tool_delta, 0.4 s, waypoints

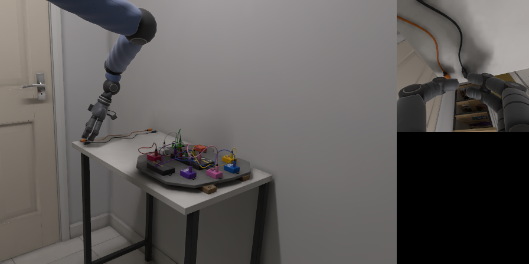R -485 486 1538, -40 89 -21, 38 -5 -92, 14, tips 0 -19 159, 15 17 160, -15 17 160. Base. Camera 1335, 2 27 96, 100 -6 0

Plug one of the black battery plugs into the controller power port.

R510502520501500501501t500501500i500500500m500500501
